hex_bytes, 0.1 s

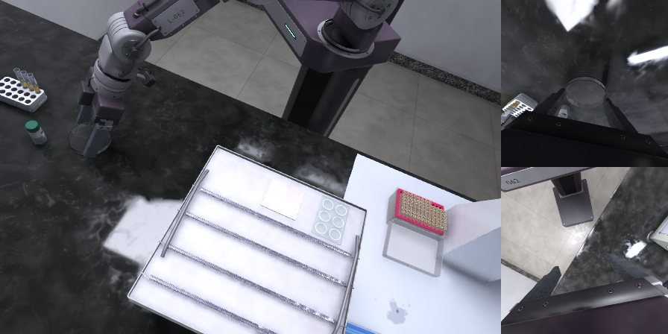R -60 364 708, 0 100 0, 40 0 -92, 110. L -257 611 453, -42 89 -18, 40 0 -92, 85. Camera 1511, 15 82 55, 98 -18 0

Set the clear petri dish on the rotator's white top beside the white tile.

80080080080080080000081F85B6E87E57F67D0415
